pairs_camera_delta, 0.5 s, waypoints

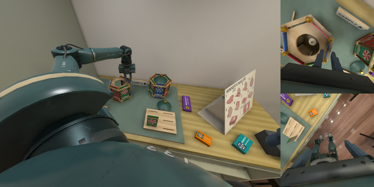R 307 123 154, 0 72 69, 67 52 -54, 110. L -91 -104 715, 0 72 70, 100 -4 5, 25. Base. Head 48 44. Camera 593, 0 -72 -69

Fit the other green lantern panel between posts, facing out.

R: position x=+0 y=+0 z=+0 | L: position x=+48 y=+40 z=-88 rotation rx=+0.2 ry=-15.6 rz=-15.4 | base forward=+0 left=+0 turn_left=+0.0
